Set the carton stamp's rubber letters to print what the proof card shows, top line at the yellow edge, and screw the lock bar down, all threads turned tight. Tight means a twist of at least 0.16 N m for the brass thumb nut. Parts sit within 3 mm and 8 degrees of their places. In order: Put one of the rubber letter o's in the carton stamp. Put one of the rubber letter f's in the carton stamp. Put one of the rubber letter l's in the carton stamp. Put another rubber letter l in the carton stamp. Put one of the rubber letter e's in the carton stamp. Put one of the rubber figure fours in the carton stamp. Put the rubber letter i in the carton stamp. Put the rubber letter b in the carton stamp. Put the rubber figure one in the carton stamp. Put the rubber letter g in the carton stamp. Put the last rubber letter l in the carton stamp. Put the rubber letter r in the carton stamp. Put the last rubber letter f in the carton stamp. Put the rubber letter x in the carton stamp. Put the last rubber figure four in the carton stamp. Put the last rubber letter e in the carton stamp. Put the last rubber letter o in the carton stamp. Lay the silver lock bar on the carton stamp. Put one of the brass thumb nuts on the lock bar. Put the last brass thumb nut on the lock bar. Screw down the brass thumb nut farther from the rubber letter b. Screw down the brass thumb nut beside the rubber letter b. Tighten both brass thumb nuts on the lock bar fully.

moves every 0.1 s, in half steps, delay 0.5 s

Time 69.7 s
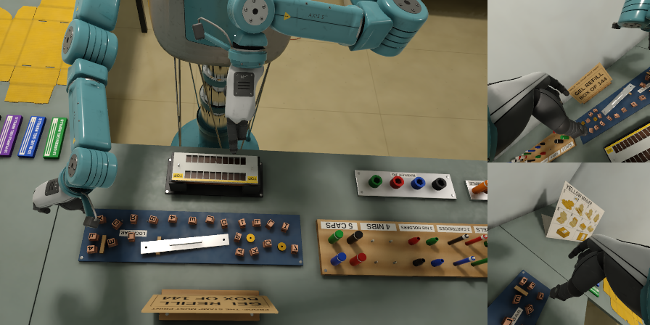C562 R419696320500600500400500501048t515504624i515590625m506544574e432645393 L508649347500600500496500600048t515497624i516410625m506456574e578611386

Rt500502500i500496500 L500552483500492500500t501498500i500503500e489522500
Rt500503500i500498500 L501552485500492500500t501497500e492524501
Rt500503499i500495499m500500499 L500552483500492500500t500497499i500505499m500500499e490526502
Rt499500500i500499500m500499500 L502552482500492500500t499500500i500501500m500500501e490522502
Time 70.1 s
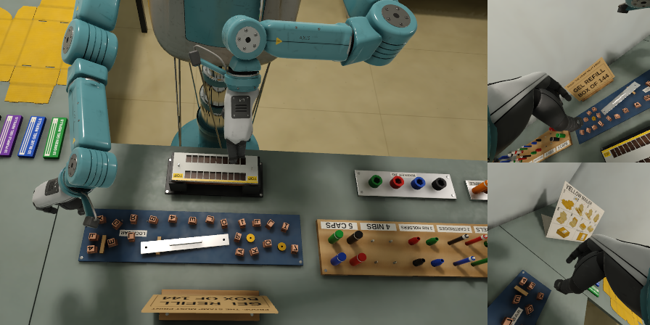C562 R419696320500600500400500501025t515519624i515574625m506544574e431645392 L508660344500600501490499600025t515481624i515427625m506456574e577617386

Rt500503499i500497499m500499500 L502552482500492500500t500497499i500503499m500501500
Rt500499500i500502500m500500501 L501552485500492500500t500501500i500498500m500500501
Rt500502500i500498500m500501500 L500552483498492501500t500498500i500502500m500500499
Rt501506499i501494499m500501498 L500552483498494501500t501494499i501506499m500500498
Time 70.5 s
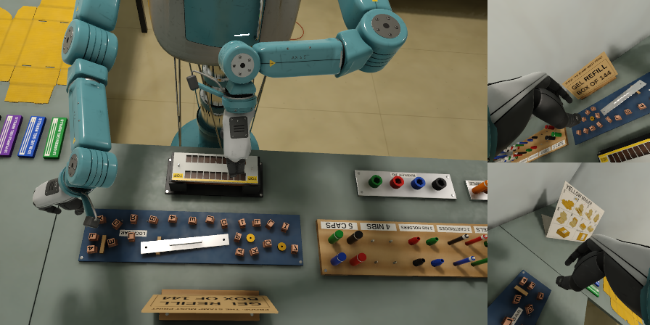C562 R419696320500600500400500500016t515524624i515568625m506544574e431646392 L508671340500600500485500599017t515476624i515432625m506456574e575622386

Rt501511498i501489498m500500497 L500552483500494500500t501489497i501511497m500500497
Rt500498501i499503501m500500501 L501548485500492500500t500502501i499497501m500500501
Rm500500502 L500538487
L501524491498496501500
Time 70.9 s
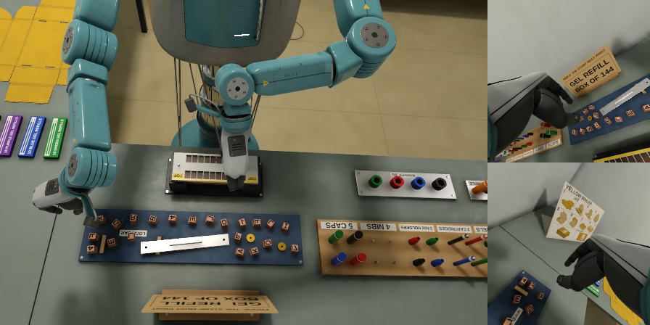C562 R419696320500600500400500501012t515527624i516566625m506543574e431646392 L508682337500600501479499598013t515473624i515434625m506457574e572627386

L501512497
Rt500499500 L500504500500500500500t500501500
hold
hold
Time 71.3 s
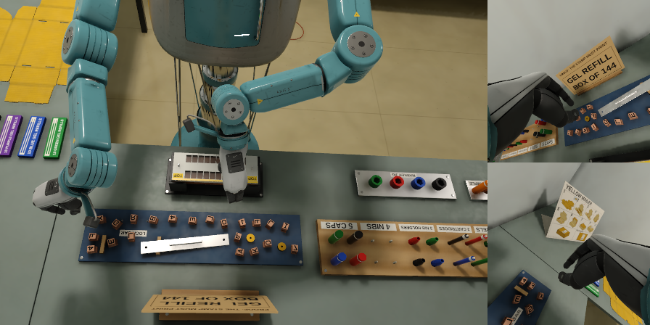C562 R419696320500600500400500501003t516533623i516559624m506543572e431646392 L508693333500600501474499597003t516466622i516440623m506457572e568633387

hold
R500502500 L500500500
R500508500e503514501 L500508500e499522504
R500522500e505530502 L500522500e501552508
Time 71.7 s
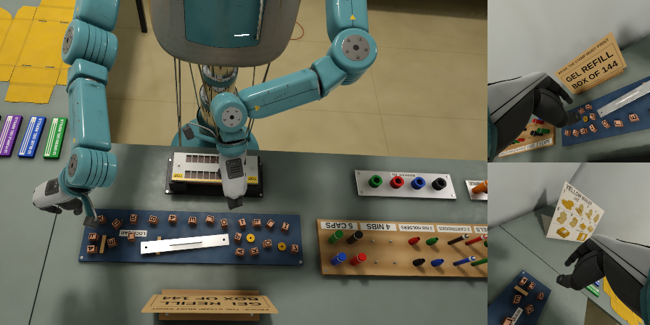C562 R419696320500600500400500501014t515527625i515567626m506544574e431646392 L508696332500600500472500596014t515473625i515433626m506457574e567635388

R500536500e504548501 L500536500e501574508
R499546498e503558501 L502546499e499582509
R500556500e504562501 L500556500e497588510
R500556500e504560501 L500556500e495584510
R500550500e503558501 L500550500e495574508
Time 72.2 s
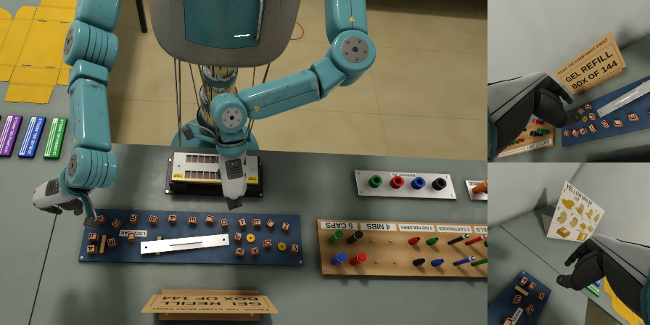C562 R419697320500600500400500501014t515527625i515567626m506544574e432646393 L508697332500600500473500596014t515474625i515433626m506457574e567636388

R500544500e502554499 L500544500500500500500e497566503
R502540499e499554498 L500540500e496560501
R500540500e499554498 L500540500e496562501
R500542500e500556500 L500542500e497562503
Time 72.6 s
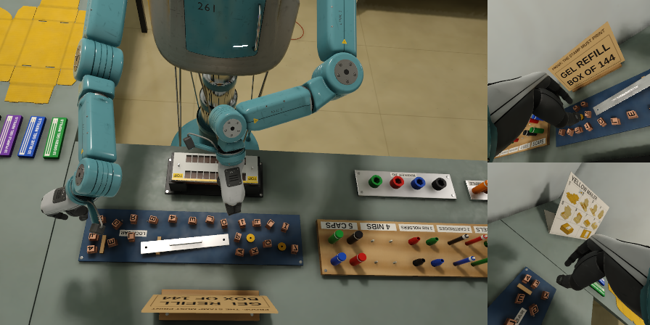C562 R419708320500600500400500501014t515527625i515567626m506544574e433658393 L508708332500600500473500596014t515474625i515433626m506457574e567653390

R500542500e502556499 L500542500e495562504
R500542500e502554499 L500542500e495562504
R500538500e501554497 L500540500e494560502
R500540500e502556499 L500542500e495564504
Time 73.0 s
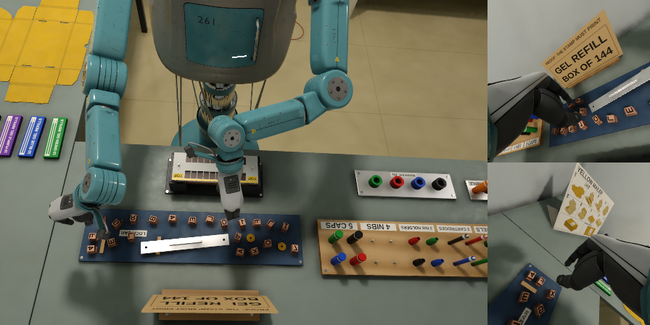C562 R419717320500600500400500500014t515527625i515567626m506544574e433670393 L508717332500600501472499596014t515474625i515433626m506457574e566668391

R500542500e504558499 L500542500e493566505
R500542500e504558499 L500538500e490568508
R500532500e506556498 L500532500e488568507
R500520500e506550498 L498522501e488560507
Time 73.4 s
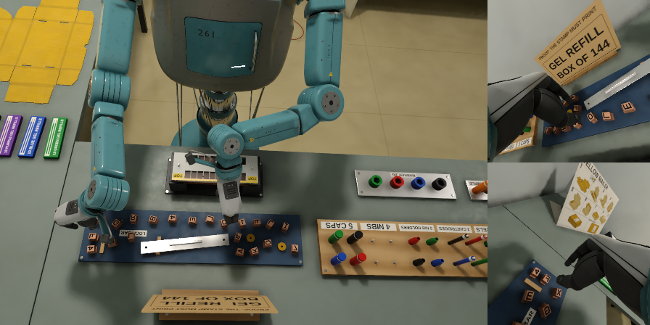C562 R419726320500600500400500501014t515527625i515567626m506544574e433681393 L508726332500600501473499596014t515474625i515433626m506457574e566681392

Re508528499 Le486540509
L500500500
hold
hold
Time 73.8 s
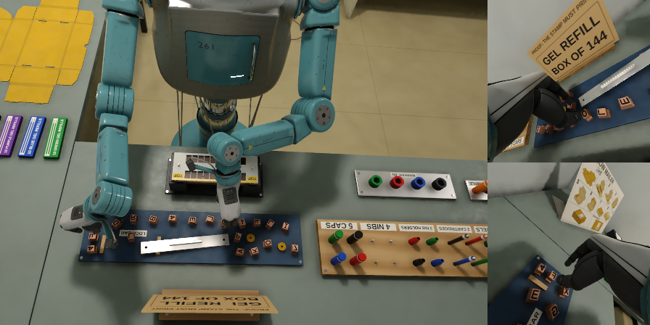C562 R419735320500600500400500500014t515527625i515567626m506544574e434693392 L508734332500600501472499596014t515474625i515433626m506457574e564695393

hold
R500510500 L500514500499500498500
R500516500 L501526502
R500518500 L501538502
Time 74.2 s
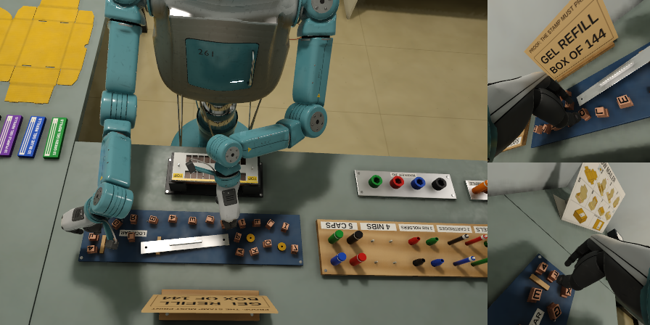C562 R419736320500600500400500500014t515527625i515567626m506544574e435700392 L508736332500600500473500596014t515474625i515433626m506457574e562704395

R500516500 L502542499498498501500t500496500i500504500
L502538499t500494500i501506500
L500528500500500500500i501507500
L498516501t500495500i501507500
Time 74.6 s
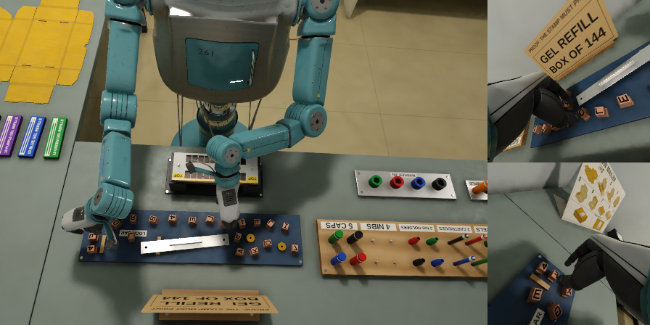C562 R419737320500600500400500501014t515527625i515567626m506544574e435700392 L508738332501600500473500596014t515474625i515433626m506457574e562704395

L500506500t500499500i500503500
Lt500496498i500505498m500500499
L500500500t501491497i501508497m500500497
L500488500
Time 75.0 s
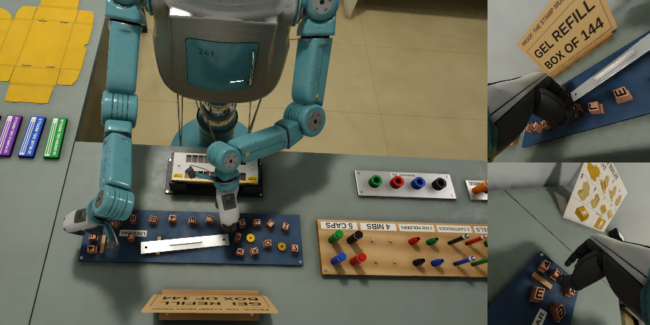C562 R419740320500600500400500501014t515527625i515567626m506544574e435700393 L508746332500600499472501596008t515470625i515437626m506457574e562706397

L500470500t501491498i501508498m500500497
L498442501500502500500m500500497
L495420508500504500500m500500497
L481408535500510500500
L468414563500518500500m500500497e498486488
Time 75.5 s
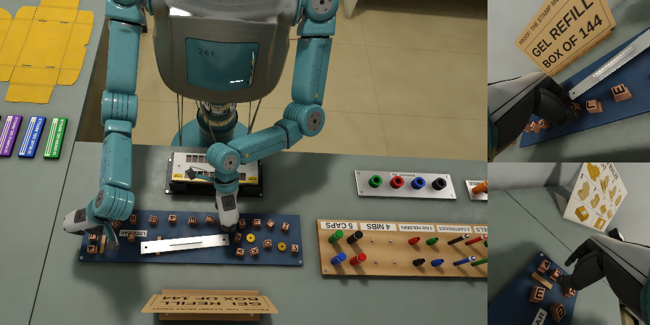C562 R419740320500600500400500501014t515527625i515567626m506544574e435700393 L508747332501600500472500596006t515469624i516440626m506457573e562707398

L452444592500520500500e490500502
L444474610499520498500e479516514
L439494618499520498500m500500497e470524524
L437500614500520500500e477500502
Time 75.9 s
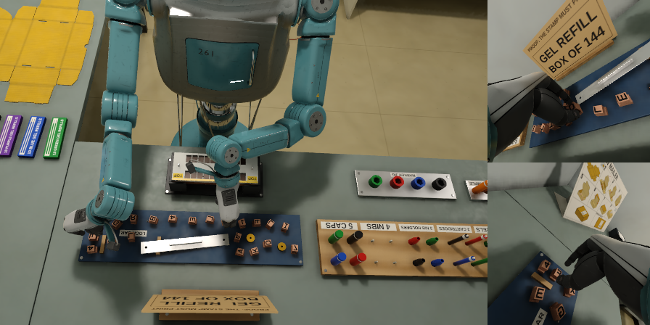C562 R419740320500600500400500501014t515527625i515567626m506544574e435700393 L508736333500600500473501596005t515468624i515440626m506456570e562704395

L445502601500518500500e495456462
L459506581500514500500m500499498e497434446
L474512556e491450463
L481514541e486474484
